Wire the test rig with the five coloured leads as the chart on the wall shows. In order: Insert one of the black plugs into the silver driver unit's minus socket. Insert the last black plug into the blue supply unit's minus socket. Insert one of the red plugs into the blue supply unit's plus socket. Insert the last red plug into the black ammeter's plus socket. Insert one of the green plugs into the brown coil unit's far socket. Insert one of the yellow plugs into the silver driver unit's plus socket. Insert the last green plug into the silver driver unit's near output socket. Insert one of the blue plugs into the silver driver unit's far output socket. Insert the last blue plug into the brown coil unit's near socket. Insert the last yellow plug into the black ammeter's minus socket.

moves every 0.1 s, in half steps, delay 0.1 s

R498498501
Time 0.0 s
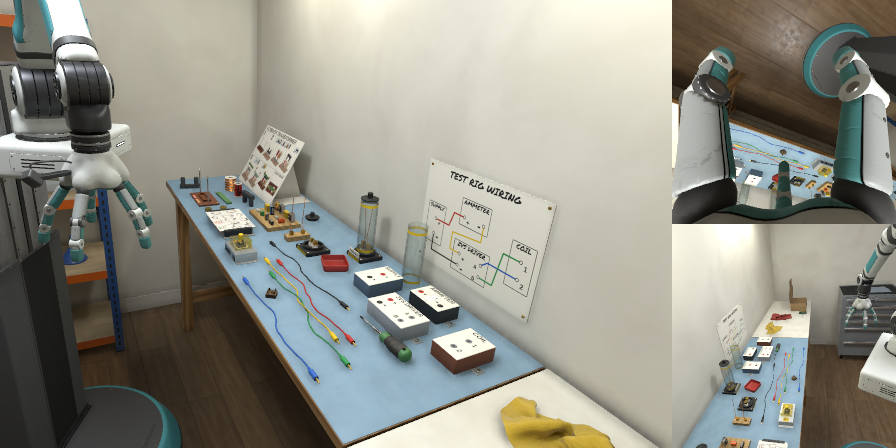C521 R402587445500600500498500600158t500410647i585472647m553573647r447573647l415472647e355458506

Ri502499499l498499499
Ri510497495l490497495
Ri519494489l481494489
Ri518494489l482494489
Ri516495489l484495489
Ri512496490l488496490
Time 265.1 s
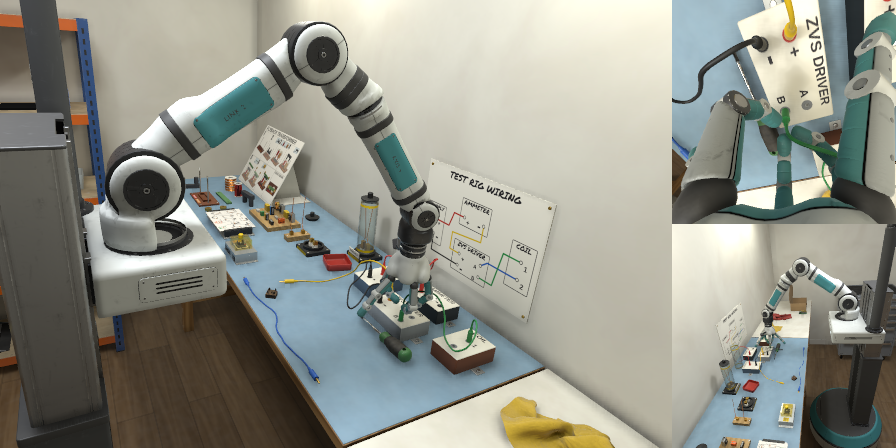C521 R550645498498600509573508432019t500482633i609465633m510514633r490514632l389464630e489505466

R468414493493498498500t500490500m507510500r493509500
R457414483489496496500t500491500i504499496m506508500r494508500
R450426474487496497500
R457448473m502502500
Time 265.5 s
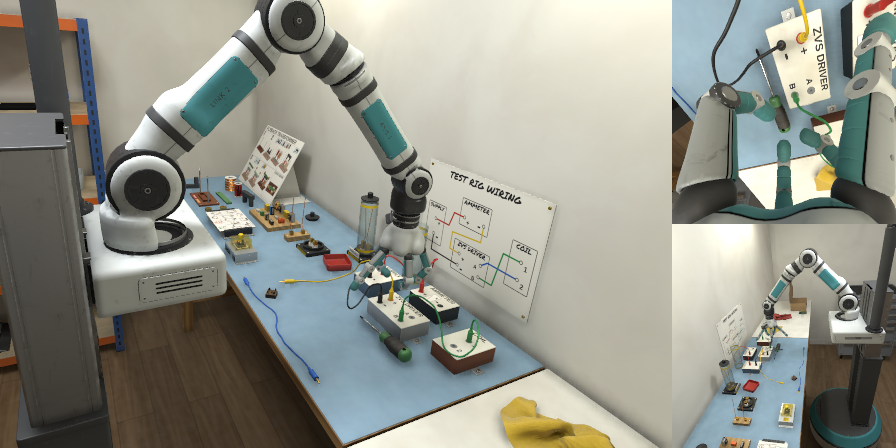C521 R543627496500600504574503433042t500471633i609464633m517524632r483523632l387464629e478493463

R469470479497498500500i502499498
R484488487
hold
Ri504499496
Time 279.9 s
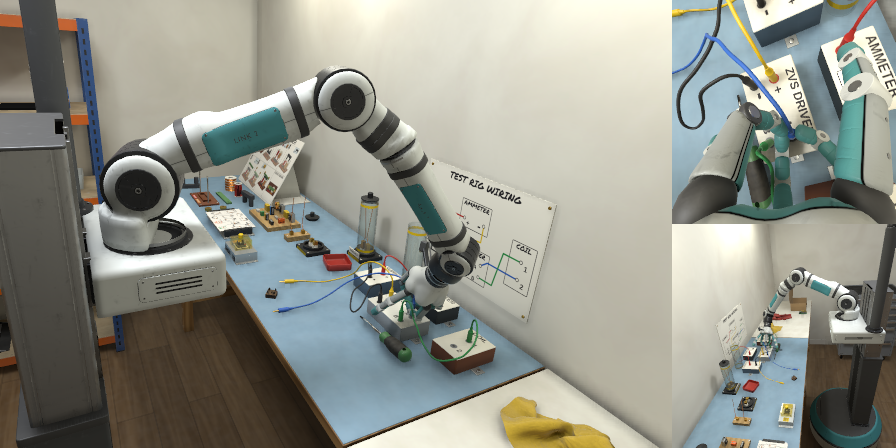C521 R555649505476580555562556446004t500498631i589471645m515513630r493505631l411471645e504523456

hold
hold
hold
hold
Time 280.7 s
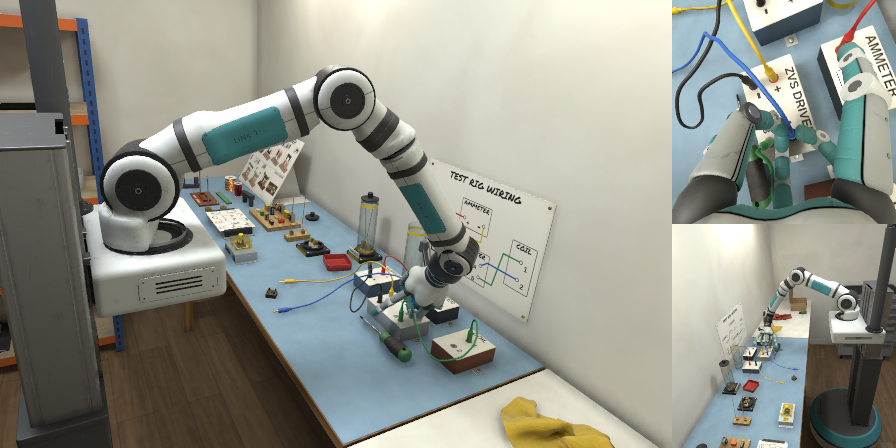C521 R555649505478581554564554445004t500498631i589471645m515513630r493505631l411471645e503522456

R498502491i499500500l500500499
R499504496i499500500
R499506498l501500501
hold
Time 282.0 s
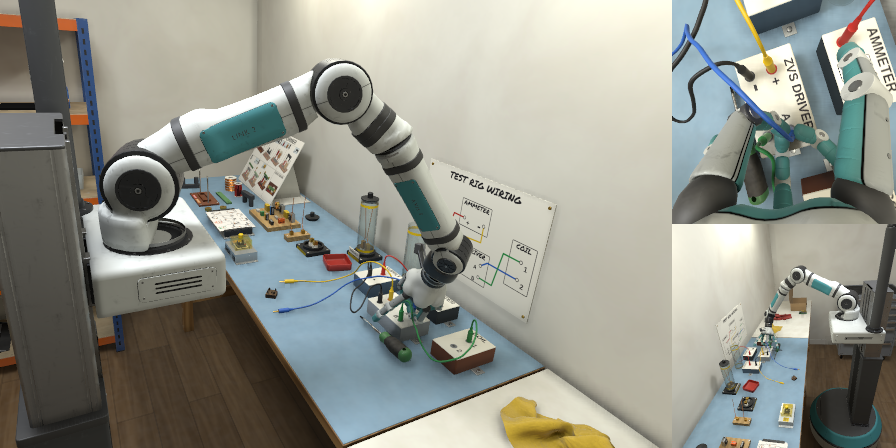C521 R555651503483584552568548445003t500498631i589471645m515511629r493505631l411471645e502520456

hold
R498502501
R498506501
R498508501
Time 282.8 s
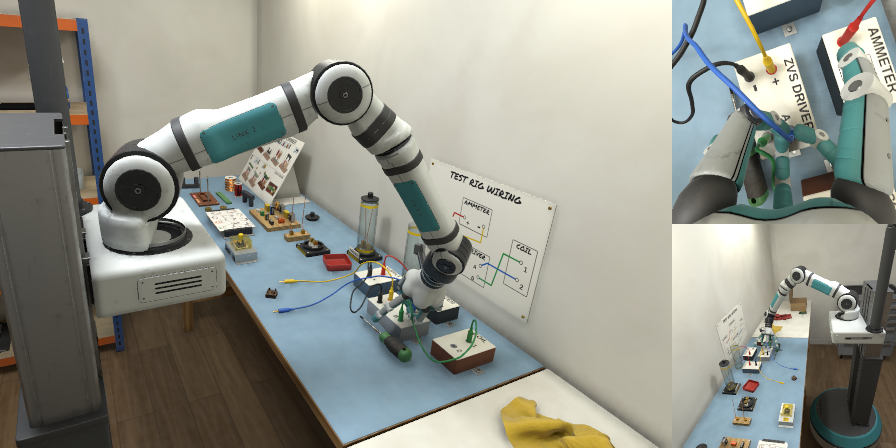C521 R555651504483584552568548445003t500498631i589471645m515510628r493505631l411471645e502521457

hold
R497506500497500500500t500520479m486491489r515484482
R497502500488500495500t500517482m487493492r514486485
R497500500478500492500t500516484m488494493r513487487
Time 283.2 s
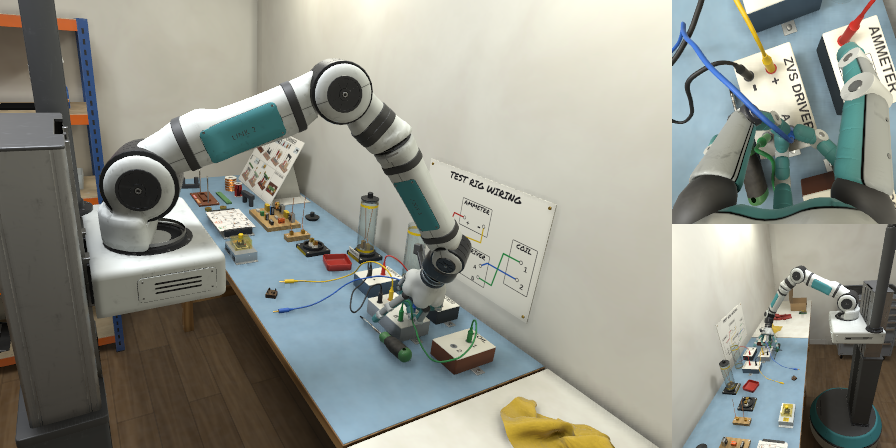C521 R555651504483585549568546443002t500498631i589471645m515510628r493505631l411471645e502520457

R497500500472498492500t500515485m489495493r512488487
R498500501470498489500t500514486m489496494r512488488
R500500500470500489500t500514487r511489489
R499502498468500490500t500513487m490496495
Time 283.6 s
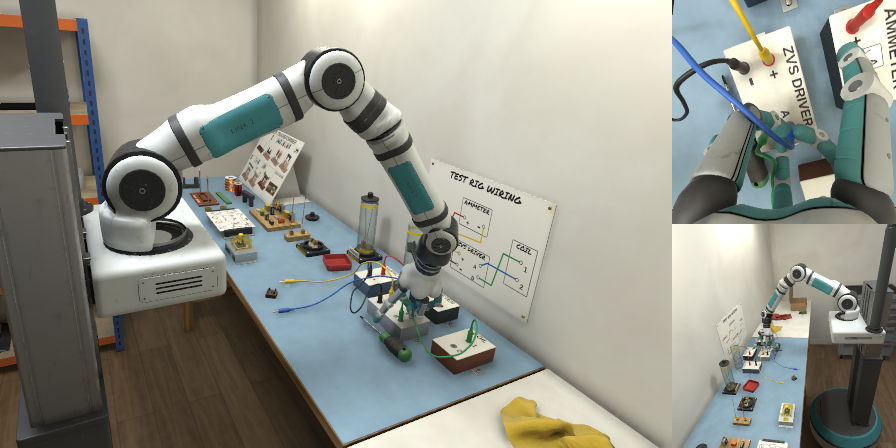C521 R556651503490595530572528436003t500498631i589471645m515510629r493505631l411471645e498516462

R499502498468498490500t500512489i499500500m491498496r510491491
R499502498471498490500t500513487m490497495r511490489
R499502498t500513488r511490490
R499500498494500499500
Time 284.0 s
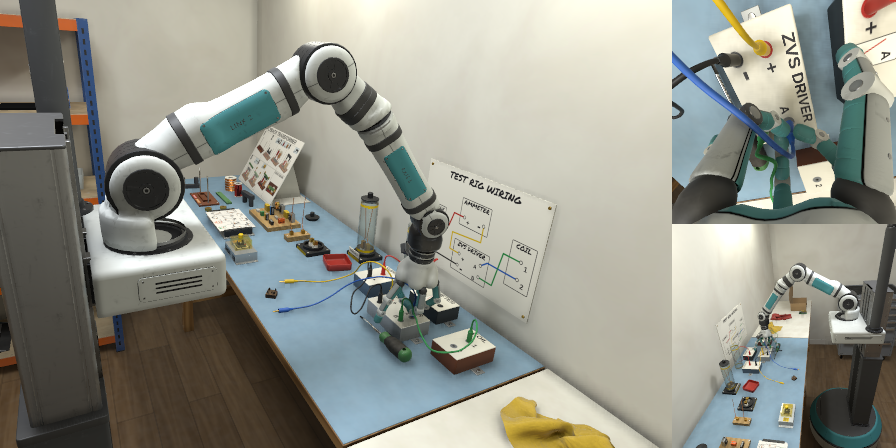C521 R556652503497599510574509433003t500498631i588471645m515510629r493505631l411471645e495514469

Ri501500500
hold
hold
hold
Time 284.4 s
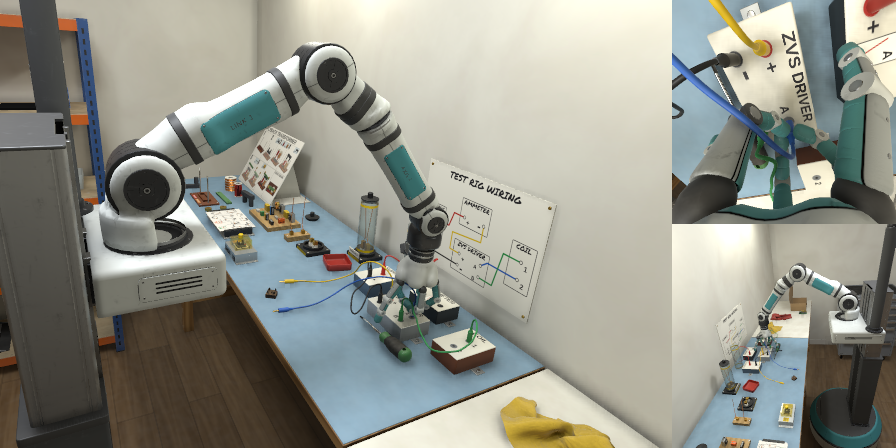C521 R556652503497600508574508433003t500498632i589471645m515510629r493505632l411471645e494514470

Rm491497496
hold
hold
hold
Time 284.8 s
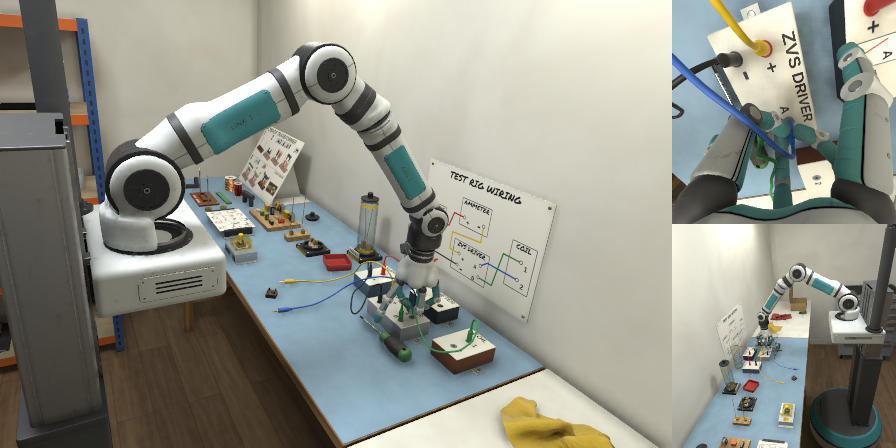C521 R556652503497600508574508433003t500498632i589471645m515510629r493505632l411471645e494514470

hold
Rt500512488
Rt500506492i506498497m493498497r508494493l494498497
Rt500493498i513496492m495501501r501503498l484495490
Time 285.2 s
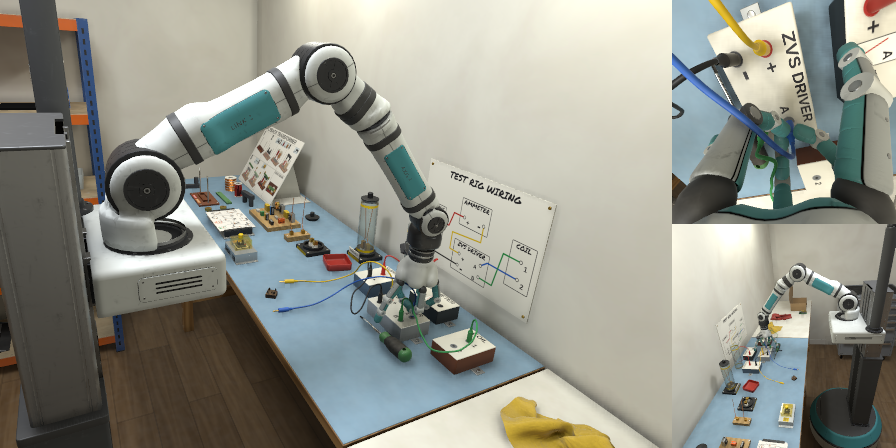C521 R556652503497600508574508433003t500498632i589471645m515510629r493505632l411471645e494514470

Rt500485501i517494489m497503504r497509501l483495489
Rt500486502i516495489m497504504r496510502
Rt500490502i513496490m496505503r497510502l489496492
Rr499508502
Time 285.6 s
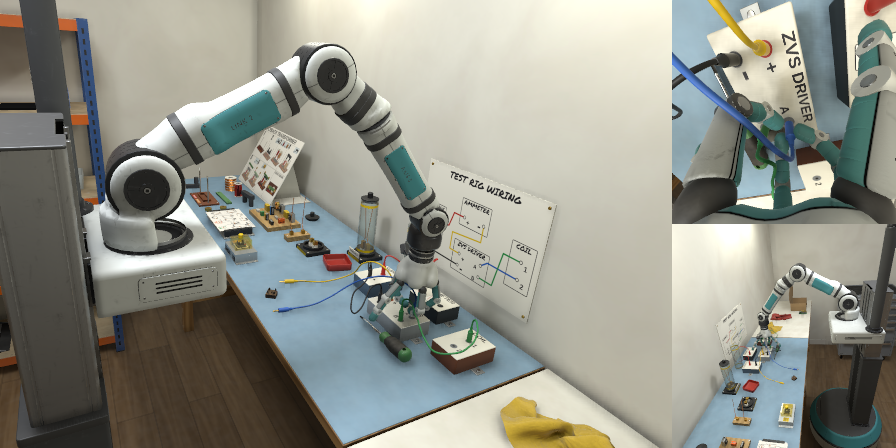C521 R556652503497600508574508433017t500484633i607465634m514513633r489512632l395466635e495514470

Rm496503501r500506501l494498495
R500498497m497502500r500501500
R505486493m497501500r501498500
R509476489
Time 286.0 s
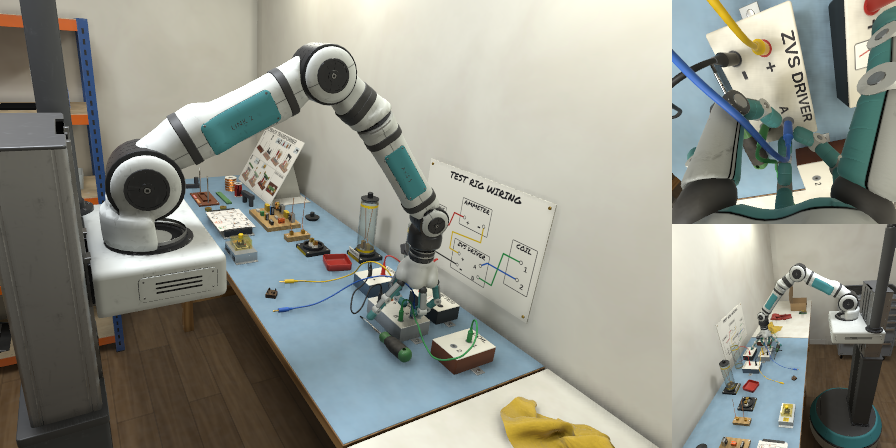C521 R556652503496600508574508433022t500482632i612464630m510516634r489518633l388464630e495514470

R508480494m500499499
Rm501498499
Rm502498499
Rt500501500m500497499r501498499
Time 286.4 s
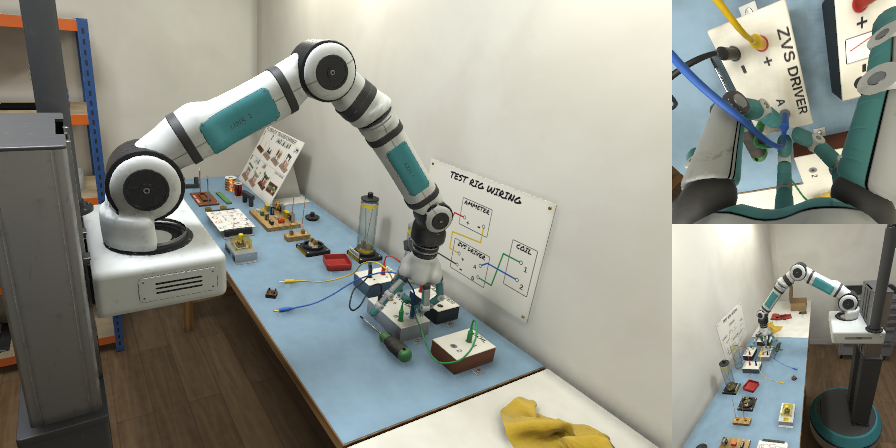C521 R557649502496600508574508433020t500482632i612464629m509515633r490515633l388464629e494513469

Rt500505500m498495500r503495500
hold
Rt500505500m497496500r503495500
Rt500505500m497496500r503495499
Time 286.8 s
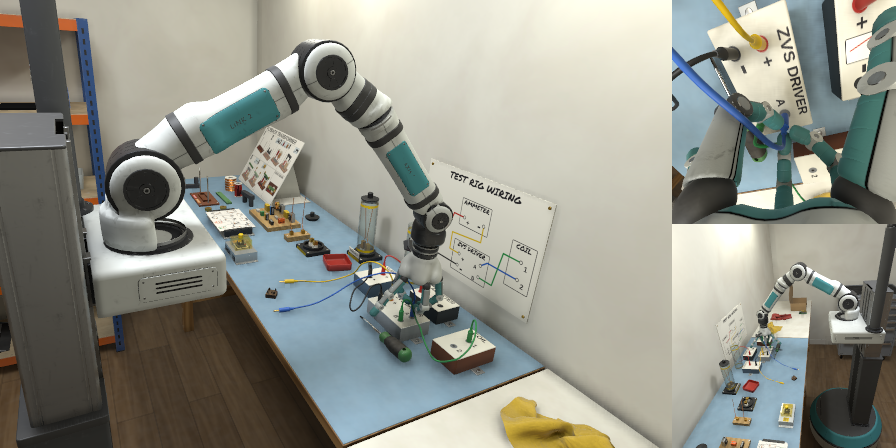C521 R557649502496600508574508433011t500487632i612464629m508511633r492511633l388464629e494513469

Rt500505500m497496500r500499499
Rt500505500m497496500
Rt500502498m498498498r502497498
Rt500507494i497501503m494493493r506492495l504501503
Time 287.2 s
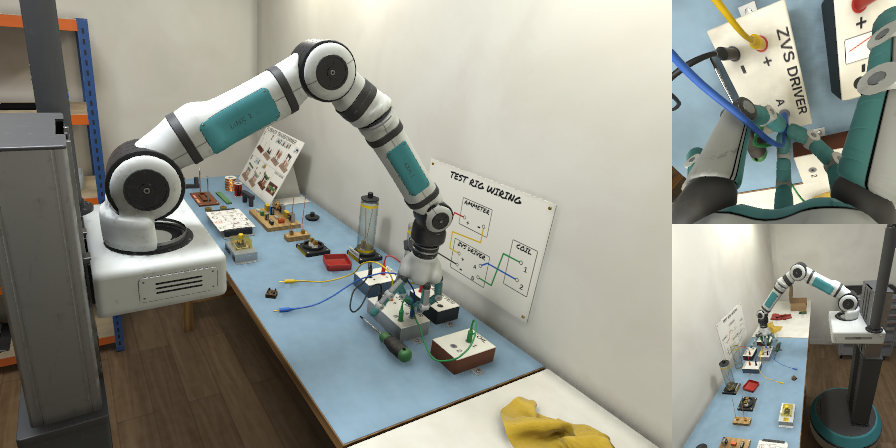C521 R558649502497600508574508433006t500491633i612464629m507509634r492510633l388464629e494513469

Rt500512489i495502505m492489488r509488490l506502505
Ri494502505r508490491l506502505
Rt500510492i494502505m493491491r507492493l506502505
R499500498i494502505l506502505
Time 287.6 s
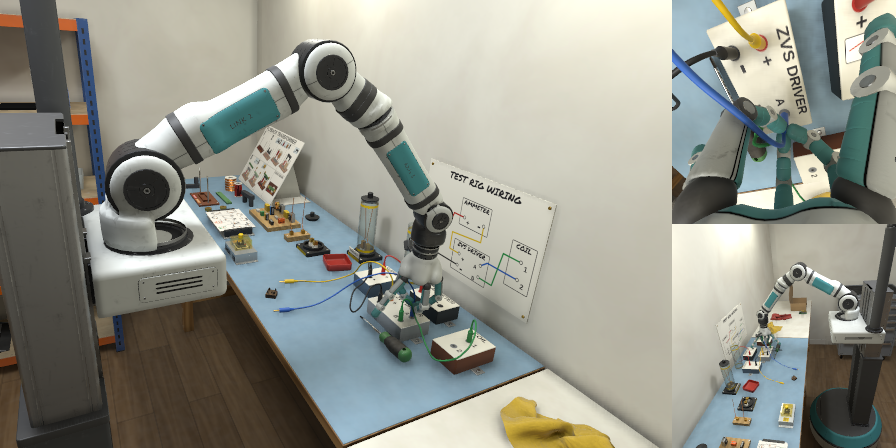C521 R558649502497600508574508433003t500492632i607465634m507508634r494508632l393465634e494513469

R499502498i494502505l506502504
R499506498i494502504m492491490r507491492l506502504
R497512500t500511490i494502504m491489489r508490491l506502504
R496522498500500500500t500513489i495501503m490489488r508489490l507502504
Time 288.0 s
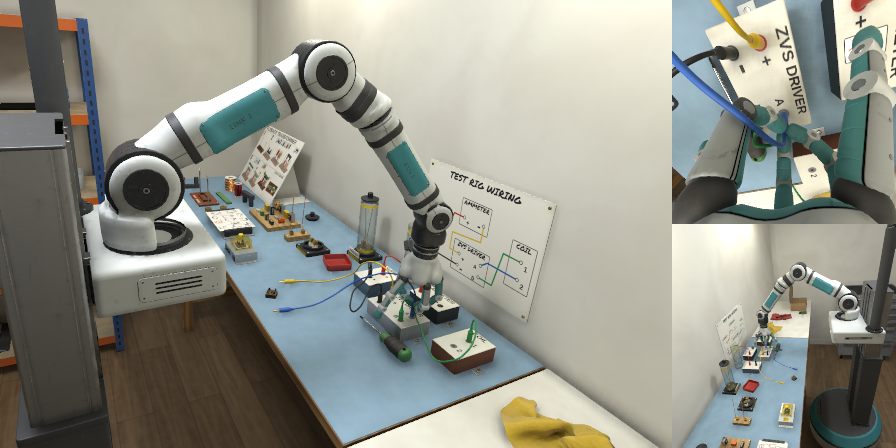C521 R558649502497600508574508433003t500492632i600468639m507508634r494508632l400468639e494513469

R496528495i494502503m490488488l507502504
R496532495t500513489l507502504
R497528497i496502502l506502503
R497530500i495502502r508489491
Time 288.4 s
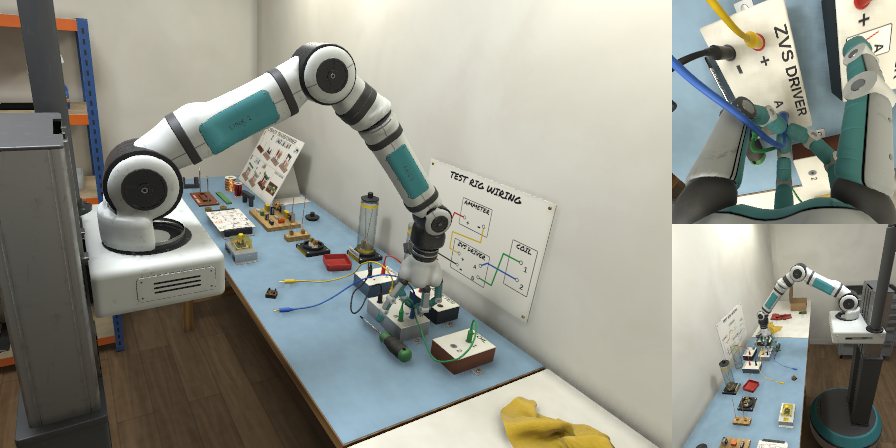C521 R558651502498600508574507433004t500491631i594470643m508508633r494508631l408470644e495515469

R494532499
R492532499
R493534498
R496534498
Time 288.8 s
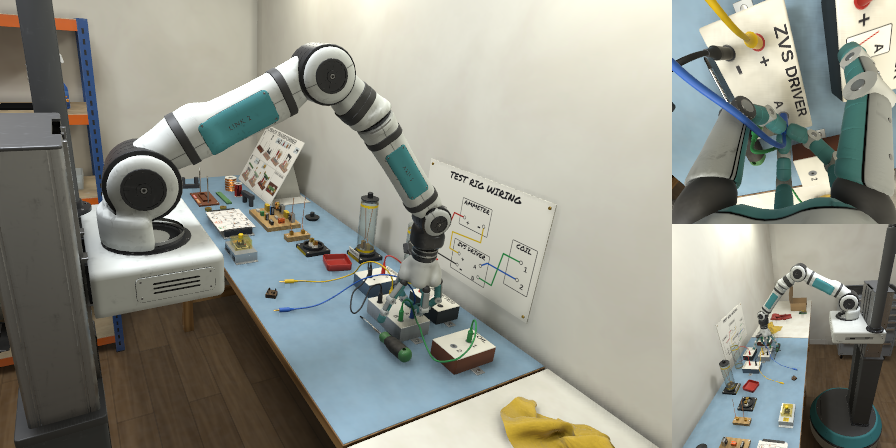C521 R558651502498600508574507433004t500490630i590471644m508507632r494508630l411471645e495515469

hold
hold
hold
hold
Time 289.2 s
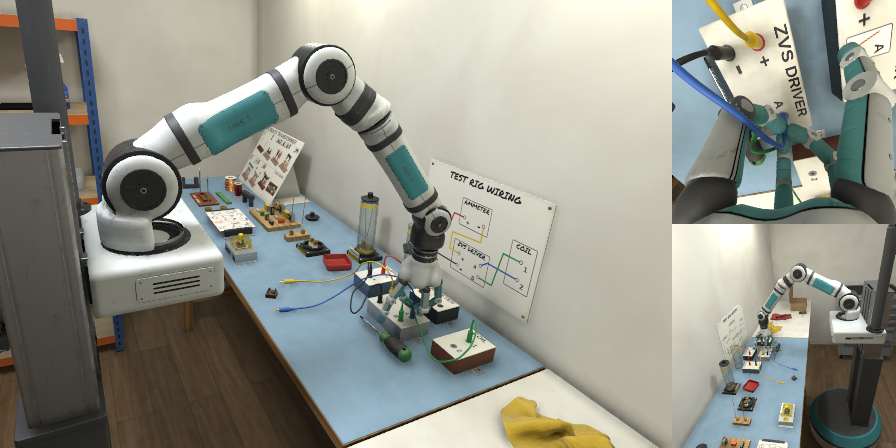C521 R558651502498600508574507433004t500490630i590471644m508507632r494508630l411471645e495515469

hold
R496532498
R496516498t500512492i502499499m491491491r507491494l497499499
R496502498t500503497i510497495m496498495r502498498l489496494
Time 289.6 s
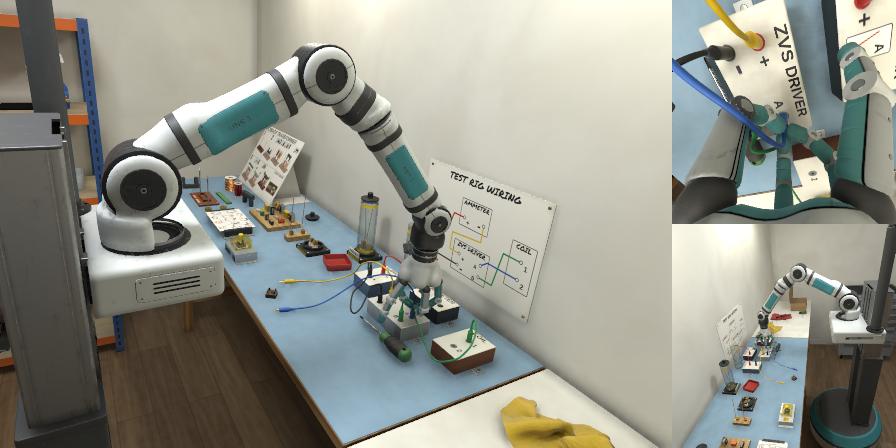C521 R558651502498600508574507433004t500490631i590471644m508507632r494508630l411471645e495515469

R496500498t500494501i518494489m501505499r497505501l483495490
R496498498t500497502i515495491m500503500r498503502l483495488
R496484498t500493503i512496491m502506501r496506503l488496491
R497470497i509497493m502503501r497505503l491497492
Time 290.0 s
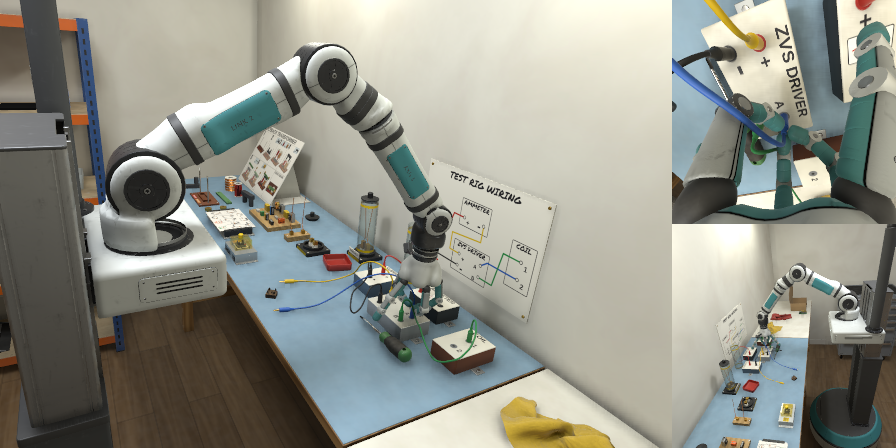C521 R558650502497600508574508433009t500487632i606466635m508510632r493510631l394466635e495514469

R498454494t500494500m503505500r496506501
R495440491t500493499m505506500r496506500l497499497
R488422486499494498500t500491499m506508500r494508499
R483408486495490497500t500489500m507509501r494509500
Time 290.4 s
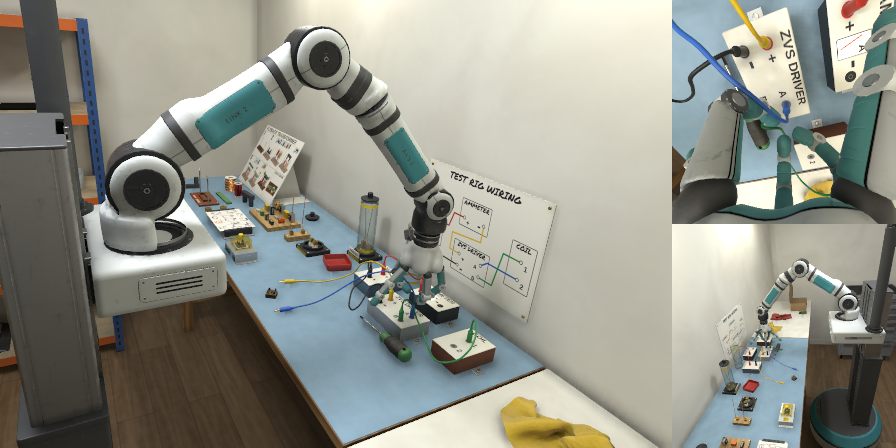C521 R557639501497600508574508434024t500479632i613464629m511516632r488516633l388463629e491508467

R468404487490484498500t500491500m506508500r494508500
R458412491489480496500
R464434494492486496500m502503500r498502500
R472460495494492499500
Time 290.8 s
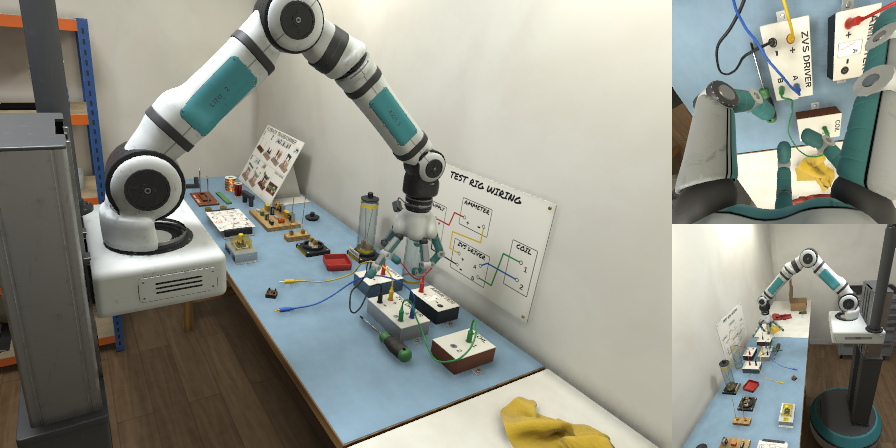C521 R550619498500600502582501443045t500469632i613464629m518524632r482525632l387463629e479494464

R486482496
hold
R499500498
hold
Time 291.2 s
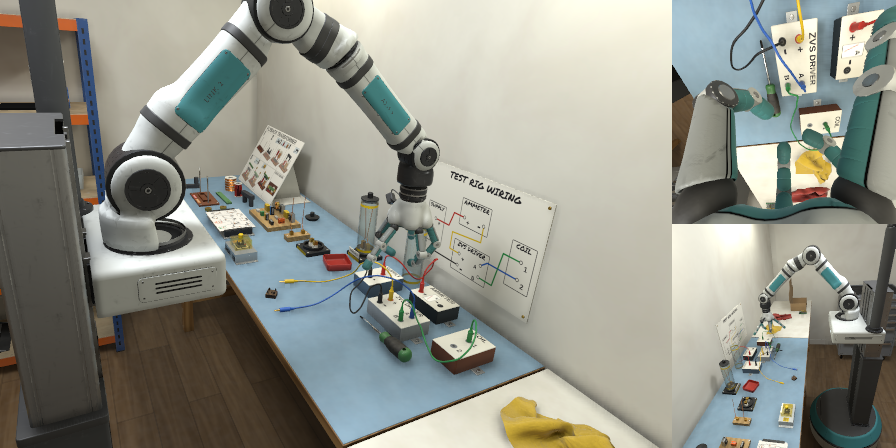C521 R548616498500600500583500445046t500469632i613464629m518525632r482525632l387463629e475490463

hold
hold
R497498497
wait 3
R480498504500480500500t500499501
R459498511502456499500t500503499i499500501m498497499r502497499l502500502
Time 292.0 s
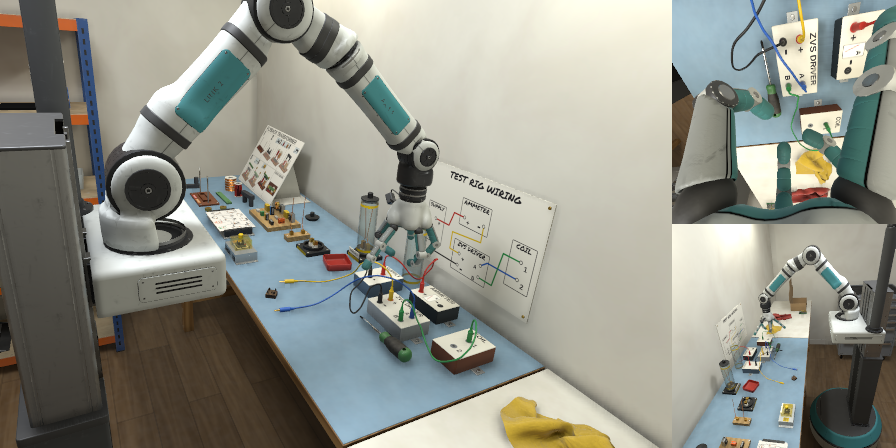C521 R547616498500600500583500445046t500469632i613464629m518525632r482525632l387463629e475490463

R448498515502440499500t500501500i500500499m499499500r501499500l499500500
R443498516502428499500t500502499i499500500m499498499r501498499l500500501
R448498515502422499500t500505497i497501502m496495497r504495497l504502504
R451498513502422499500t500498501i502499498m500501500r500501500l501500500
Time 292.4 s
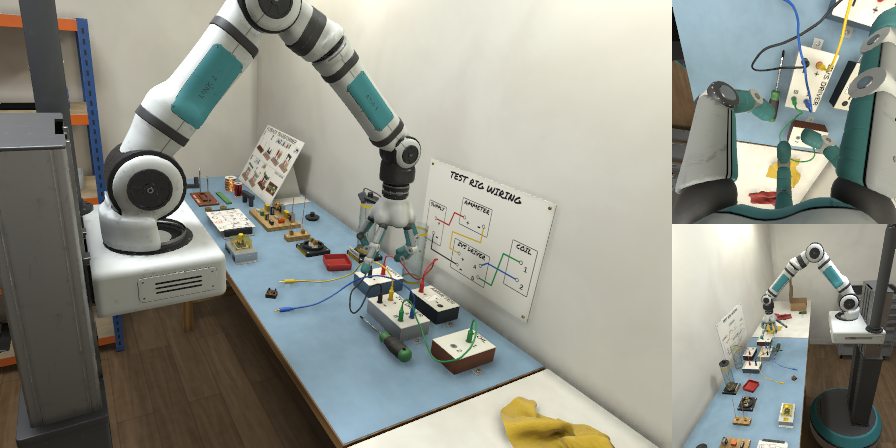C521 R537616501501600501599499485042t500470632i611464631m517524632r483523632l387463629e469487464

R453500513500422500500t500501499i503499497m498498499r502498499l501500501
R458498512499422498500t500497502m502503502r498503502l497499498
R459498511500422497500i504499496
R459498511502422499500t500499501i503499498
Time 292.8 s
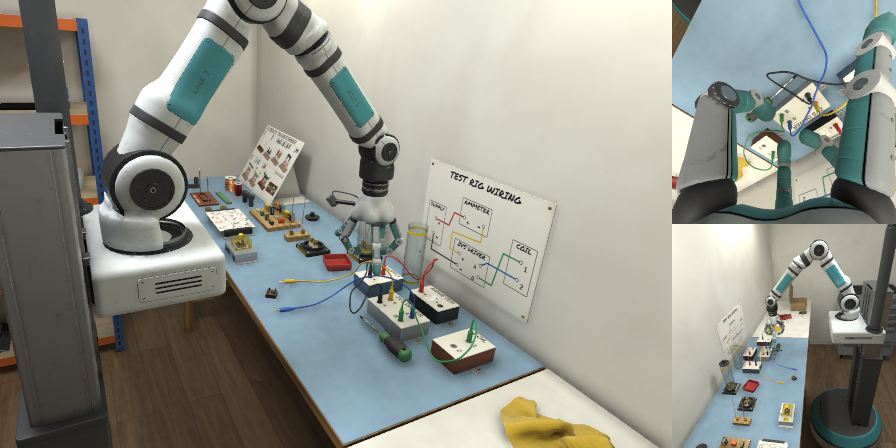C521 R527616505501600501590498544039t500471631i609465633m516522631r484522631l388463630e463483464

R461500509499422498500
R462498511500422497500i504499496
R462498511500422497500
R462498508500422497500
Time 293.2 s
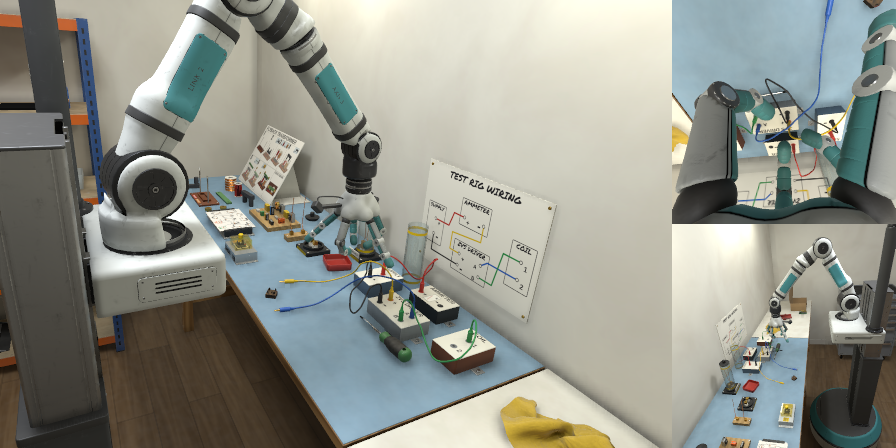C521 R518616508502600502549497587043t500470632i611464631m517524632r483524632l388464630e458481464

R462498508499422498500
R464498510499422498500
R464498510499422496500
R462500508499422496500
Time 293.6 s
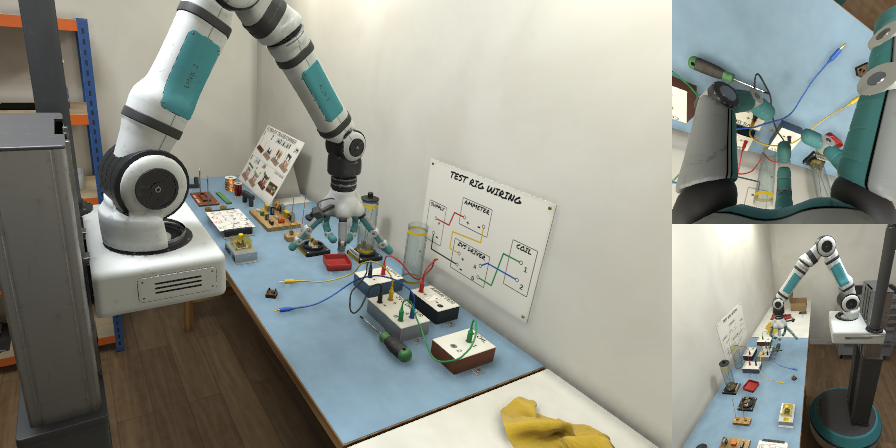C521 R510616511503600503490497599043t500470632i613464629m517524632r483524632l388464630e454479464

R462498511499422496500
R462498511497422497500
R462500508497422497500
R462504508497422497500
